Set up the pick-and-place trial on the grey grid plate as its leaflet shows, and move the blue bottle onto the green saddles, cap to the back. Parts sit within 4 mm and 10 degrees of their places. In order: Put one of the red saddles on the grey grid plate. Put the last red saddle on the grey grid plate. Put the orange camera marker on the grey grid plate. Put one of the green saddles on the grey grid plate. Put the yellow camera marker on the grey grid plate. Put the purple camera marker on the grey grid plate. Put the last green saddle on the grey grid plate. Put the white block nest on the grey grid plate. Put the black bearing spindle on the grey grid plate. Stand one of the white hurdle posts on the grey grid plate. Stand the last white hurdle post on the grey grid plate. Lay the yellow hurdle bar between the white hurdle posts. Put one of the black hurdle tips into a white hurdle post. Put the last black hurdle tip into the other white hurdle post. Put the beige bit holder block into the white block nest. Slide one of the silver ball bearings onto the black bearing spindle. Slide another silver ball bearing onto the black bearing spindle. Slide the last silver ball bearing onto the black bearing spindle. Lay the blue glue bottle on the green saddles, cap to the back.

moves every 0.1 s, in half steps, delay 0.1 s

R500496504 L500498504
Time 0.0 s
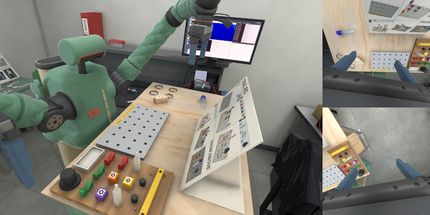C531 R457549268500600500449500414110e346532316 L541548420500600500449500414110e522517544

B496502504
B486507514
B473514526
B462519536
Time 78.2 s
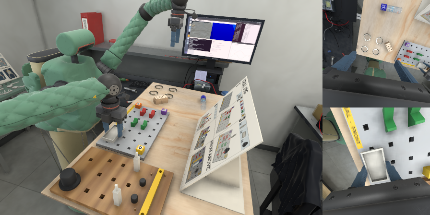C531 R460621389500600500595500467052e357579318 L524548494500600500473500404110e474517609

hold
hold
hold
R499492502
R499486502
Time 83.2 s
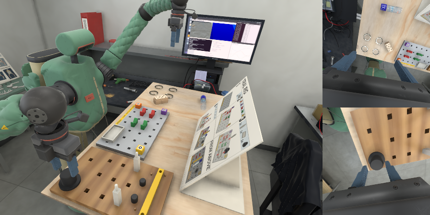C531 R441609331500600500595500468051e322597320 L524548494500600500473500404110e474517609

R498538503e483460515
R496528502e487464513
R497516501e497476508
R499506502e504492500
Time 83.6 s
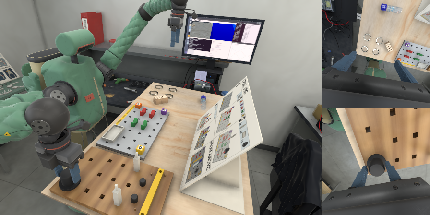C531 R441616331500600500595500468051e317587324 L524548494500600500473500404110e474517609

Re508504495
hold
R498496503500500500478
hold
hold
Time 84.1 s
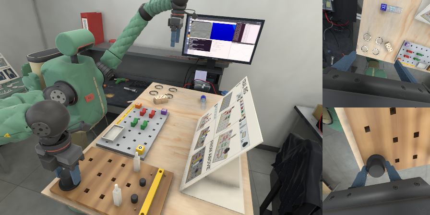C531 R441617331500600500595500468051e317585325 L524548494500600500473500404110e474517609

hold
hold
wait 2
R496492502
R496484502
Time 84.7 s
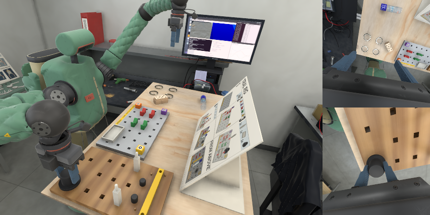C531 R441617331500600500595500468040e317585325 L524548494500600500473500404110e474517609

R498464503e507466507
R502448508e511448512
R520454529e532466499
R537474550e549476490
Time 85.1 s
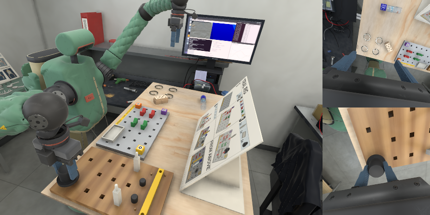C531 R441609332500600500595500468040e319577327 L524548494500600500473500404110e474517609

R546486558e549432509
R553490566e551402525
R558492577e563406523
R564498583e575420519
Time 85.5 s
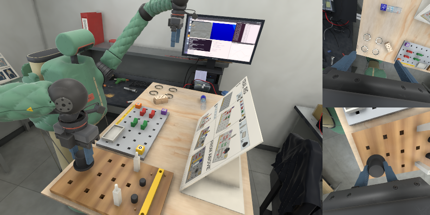C531 R451607343499600500595501468040e326565330 L524548494500600500473500404110e474517608

R567500585e582424521
R569502589e592422527
R570502587e595428529
R569502586e598448521
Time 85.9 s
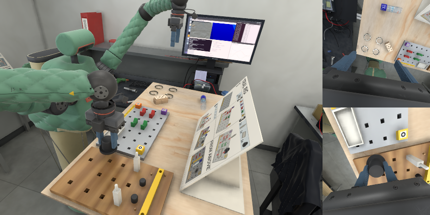C531 R465608361499600500595501468040e342547335 L524548494500600500473500404110e474517608

R564504583e595456522
R555510570e585460523
R540512553
R520514532
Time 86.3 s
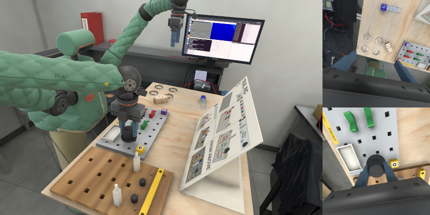C531 R480610377499600500595501468040e360536341 L524548494500600500473500404110e474517608

R504514512
R497510501
R497504501
hold
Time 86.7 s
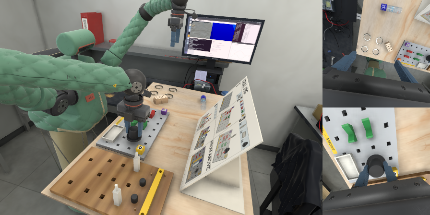C531 R483613381500600500595500468040e364535341 L524548494500600500473500404110e474517608

hold
hold
hold
hold
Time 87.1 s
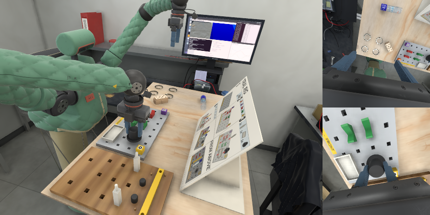C531 R483613381500600500595500468040e365535341 L524548494500600500473500404110e474517609

hold
hold
R499496502
hold
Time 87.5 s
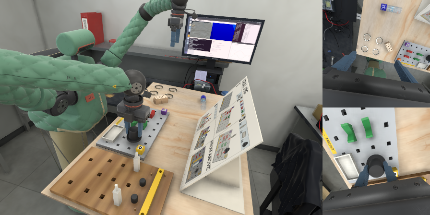C531 R483613381500600500595500468040e364535341 L524548494500600500473500404110e474517608

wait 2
R499500502498500499500
R499504502
R498506503
R498510503
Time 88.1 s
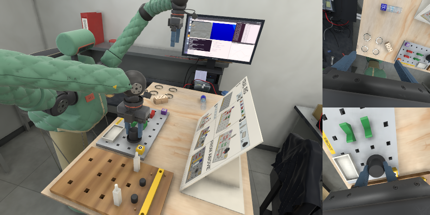C531 R483614381500600500595500468040e365535341 L524548494500600500473500404110e474517608

R498512503
R499512502
R499506502
hold
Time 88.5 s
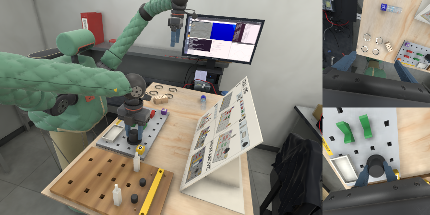C531 R483617381500600500595500468040e365536341 L524548494500600500473500404110e474517608

hold
R498496503
hold
hold
hold
R498496503500500500511
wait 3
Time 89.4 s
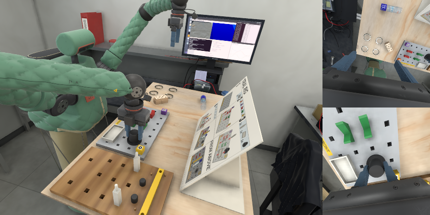C531 R483617381500600500595500468051e365536341 L524548494500600500473500404110e474517608

hold
R499494502
R499482502
R498460503
R498438496
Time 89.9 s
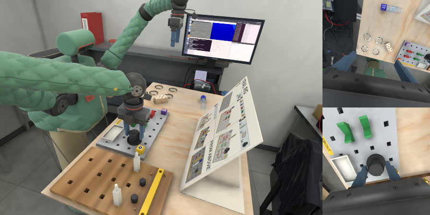C531 R483615381500600500595500468051e365535341 L524548494500600500473500404110e474517608

R500422481
R507424459
R512442432
R514460410500500500475
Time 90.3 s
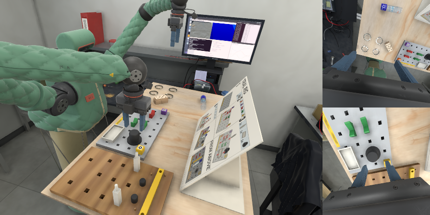C531 R484600374500600500595500468051e362534342 L524548494500600500473500404110e474517608

R517474402e514512490
R518484400
R514500410
R511520426
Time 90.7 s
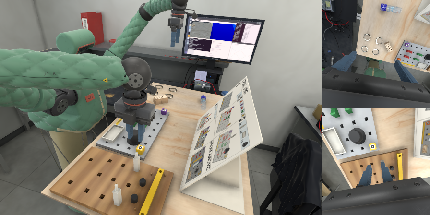C531 R488596352500600501595500468026e362538339 L524548494500600500473500404110e474517608

R506540461
R502544489
R498530503
R497510505
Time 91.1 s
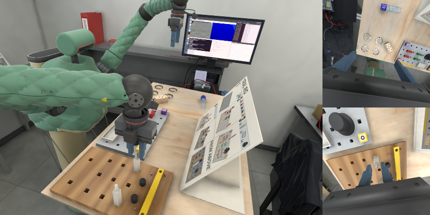C531 R490604344500600500595500468026e363543335 L524548494500600500473500404110e474517609

hold
hold
hold
R499498502
hold
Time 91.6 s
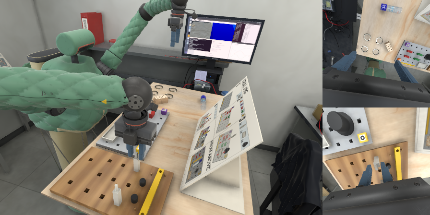C531 R489605345500600500595500468026e363544335 L524548494500600500473500404110e474517609

hold
R500496504
hold
hold
hold
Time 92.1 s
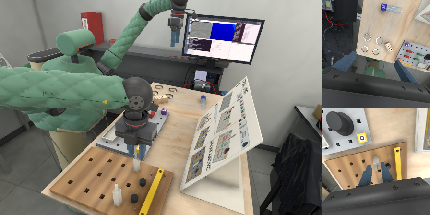C531 R490605345500600500595500468026e363543335 L524548494500600500473500404110e474517609

R498502503
R498512503
R499526502
R497536501499500502500
R497530501
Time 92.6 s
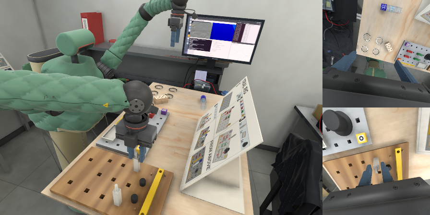C531 R490609345500600500595500468026e363545334 L524548494500600500473500404110e474517609

R498516503
R498506503
R498498503
hold
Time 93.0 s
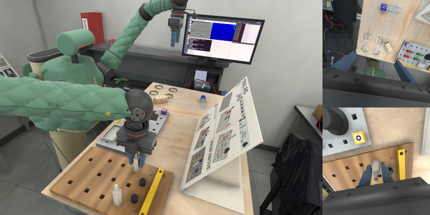C531 R490614345499600500595500468026e364546333 L524548494500600500473500404110e474517609

R498496503500500500481
hold
hold
hold
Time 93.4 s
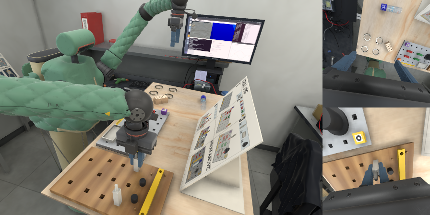C531 R490614345499600500595500468015e364546333 L524548494500600500473500404110e474517609

hold
R498492503
R498484503
R497466505
R495446511e509476515
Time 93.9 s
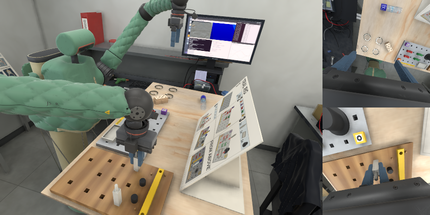C531 R490611345499600500595500468015e364545334 L524548494500600500473500404110e474517609

R492432535e507466523
R485428561
R480448584
R476466601
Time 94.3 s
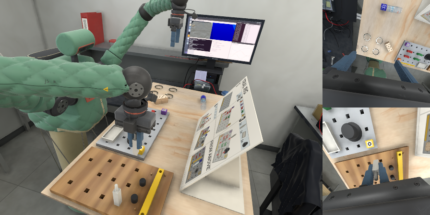C531 R488599354500600499595500468015e362540337 L524548494500600500473500404110e474517609

R473486606500500500500
R473494606
R475500607e512468526
R474502609e516464531
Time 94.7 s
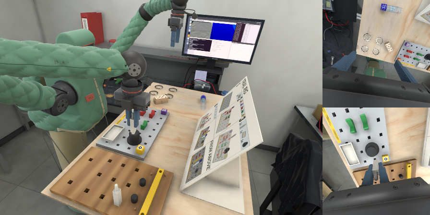C531 R482597376500600499595500468015e360534342 L524548494500600500473500404110e474517608

R473500611
R473500611e526484514
R474504612e537496502
R475510607e541492507
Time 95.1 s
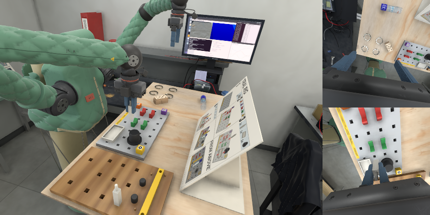C531 R477597400500600499595500468015e362527348 L524548495500600500473500404110e474517608

R475520600e548500499
R476532594e550500503
R483542568e545494507
R490542541
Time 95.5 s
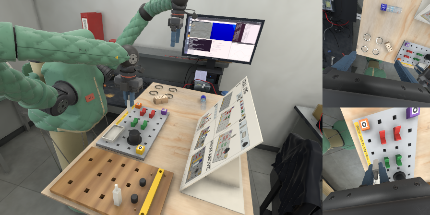C531 R472604421500600499595500468015e371525350 L524548494500600500473500404110e474517608

R494534520
R496520507
R497510501
R499506502
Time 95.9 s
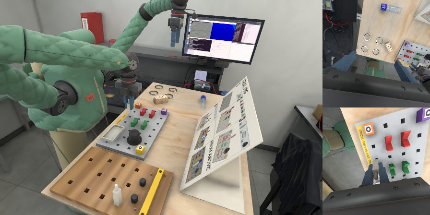C531 R471610423500600499595500468015e373525350 L524548494500600500473500404110e474517608

hold
hold
R499496502
hold
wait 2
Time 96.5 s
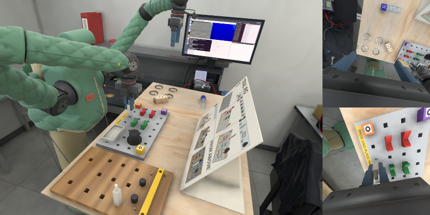C531 R472611423500600499595500468015e373526350 L524548494500600500473500404110e474517608

R501500503
R501504503
R501508503
R499510502
R499510502
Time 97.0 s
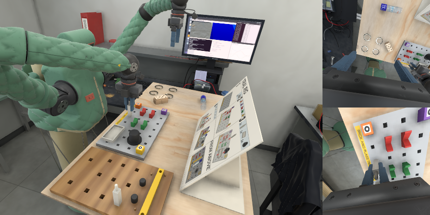C531 R472612423500600499595500468015e374526350 L524548494500600500473500404110e474517608

R498510503
R498506503
hold
hold
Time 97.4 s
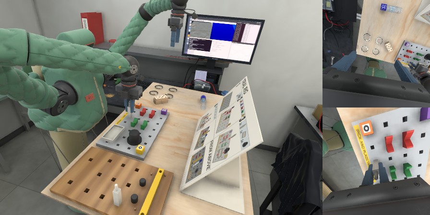C531 R472614423500600499595500468015e375526349 L524548494500600500473500404110e474517608

R499498502
hold
hold
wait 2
R498498503500500500500
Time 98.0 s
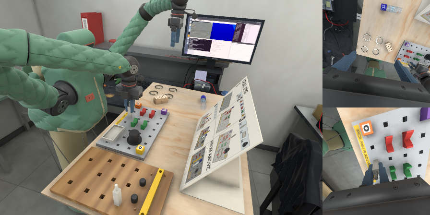C531 R472614423499600500595500468015e375526349 L524548494500600500473500404110e474517608

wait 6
R498498503500500500511
hold
hold
hold
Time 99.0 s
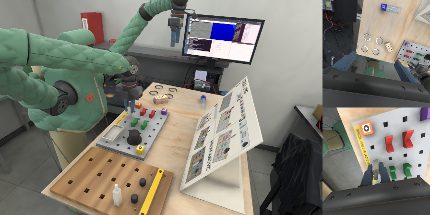C531 R472614423500600499595500468026e375526349 L524548494500600500473500404110e474517608

R499496502
R499494502
R498490503
R498468503
R499442502e500508493
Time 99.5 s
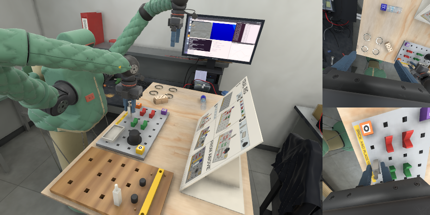C531 R472613423499600500595500468026e374526350 L524548494500600500473500404110e474517608

R499418497e501522479
R499406490e494514487
R501420458
R503440424
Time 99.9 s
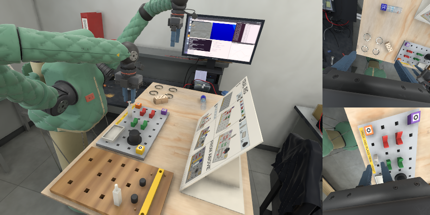C531 R472598421500600500595500468026e371528347 L524548494500600500473500404110e474517608

R505468402500500500500
R506486393
R508498389
R508502389e479536473
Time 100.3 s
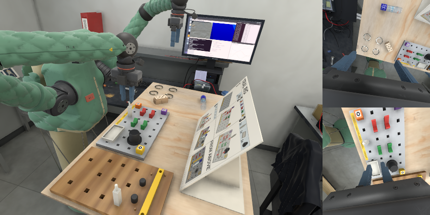C531 R473589402500600500595500468026e363537340 L524548494500600500473500404110e474517608

R507502396
R505502394
R505504394
R506504393
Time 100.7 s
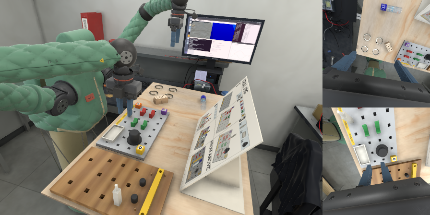C531 R475590375500600501595500468026e356549332 L524548494500600500473500404110e474517609

R507504391
R507502391498500499500
R508502394
R507502396
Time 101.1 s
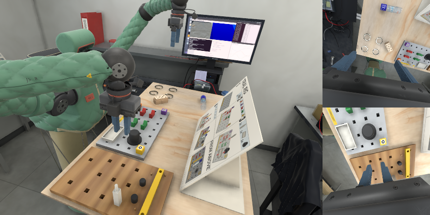C531 R477591354500600501595500468026e354555328 L524548494500600500473500404110e474517609

R507504396
R506508393
R507518398
R506530404
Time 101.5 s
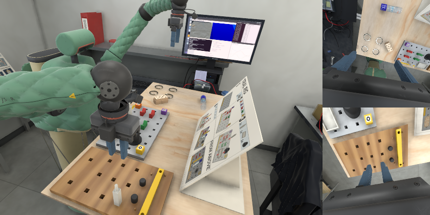C531 R479593331500600501595500468026e354560326 L524548494500600500473500404110e474517609

R505546437
R501554477
R499540497
R499520502
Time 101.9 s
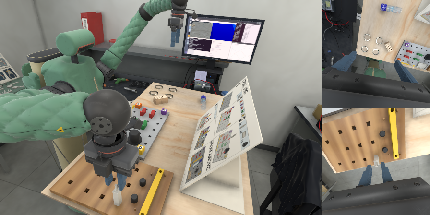C531 R480604316500600500595500468026e354567323 L524548494500600500473500404110e474517609

R498504503
hold
hold
R498504503
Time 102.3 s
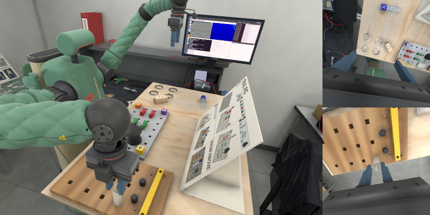C531 R480605316500600500595500468026e354567323 L524548494500600500473500404110e474517609

R498512503
R498526503
R498534503e510518492
R498528503
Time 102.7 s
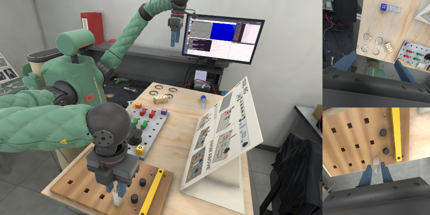C531 R480609316500600500595500468026e354569322 L524548494500600500473500404110e474517609

R498516503
hold
R498498503
R498496503500500500481
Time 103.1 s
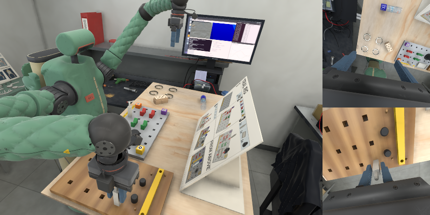C531 R480614316500600500595500468026e354572321 L524548494500600500473500404110e474517609

hold
hold
hold
hold
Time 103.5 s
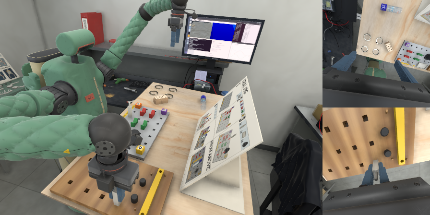C531 R480614316500600500595500468015e354572321 L524548494500600500473500404110e474517609

R498492503
R498484503
R498464503
R500448512
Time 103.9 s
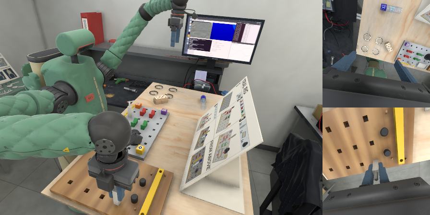C531 R480612316500600500595500468015e354571321 L524548494500600500473500404110e474517609

R509450546
R520462581
R526476601
R528486610
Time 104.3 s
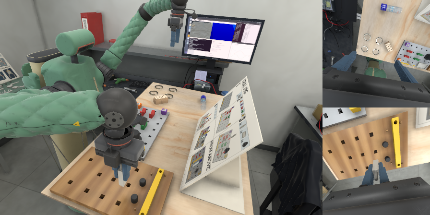C531 R484603330500600499595500468015e358561325 L524548494500600500473500404110e474517609

R527494611
R526496609
R526494609
R526494609
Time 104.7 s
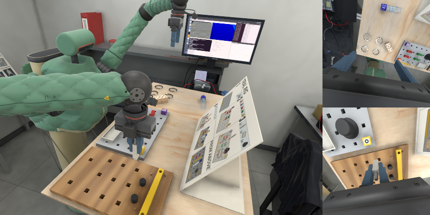C531 R490602354500600499595500468015e365551330 L524548494500600500473500404110e474517609

R528496612
R528496610e563460531
R526496609
R528496610
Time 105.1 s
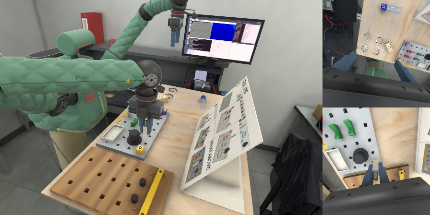C531 R496602374500600499595500468015e373543335 L524548494500600500473500404110e474517609

R528494610
R527496607
R525500606e577482532
R524508600e580500520
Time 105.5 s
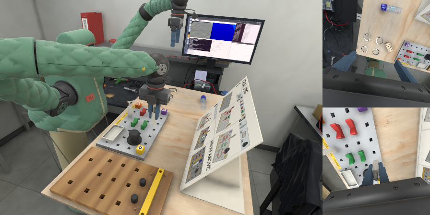C531 R503602400500600499595500468015e389533346 L524548494500600500473500404110e474517608

R520522574e568508512
R512532545e552520500
R502528520e537530486
R498518506e527530484
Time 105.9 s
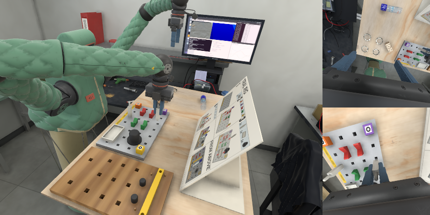C531 R506608411500600500595500468015e397534347 L524548494500600500473500404110e474517608

R497508501
R496504502
R498500503
hold
